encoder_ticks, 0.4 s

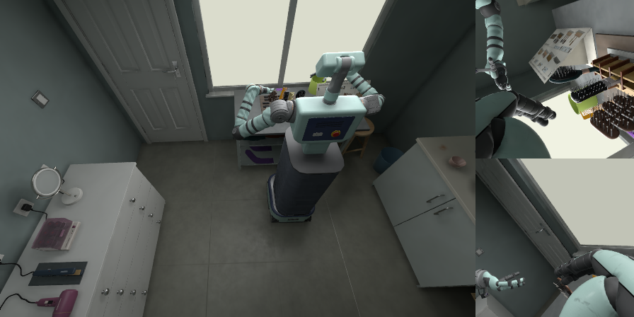R joints 42 49 -27 98 146 -70 48, 436 -90 1162, -60 78 -17, 80 59 -11, 81, tips 13 -10 103, 18 90 104, 3 90 106. L joints 4 47 10 130 98 -70 -70, 431 261 1086, 86 -8 -50, 9 100 1, 81, tips 13 10 103, 18 -87 105, 3 -89 106. Torso joints 326. Base. Camera -789 454 1996, 57 2 -82, -2 -100 -4
2527,2611,1746,3161,3714,1251,2589,81,13,-10,103,18,90,104,3,90,106,2092,2583,2164,3525,3159,1253,1253,81,13,10,103,18,-87,105,3,-89,106,326,0,0,2048

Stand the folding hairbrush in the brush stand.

2400,2721,1839,3285,3793,1235,2584,81,13,-11,104,18,89,104,3,90,106,2075,2628,2236,3482,3268,1234,1204,81,13,10,103,18,-88,105,3,-90,105,325,0,0,2048
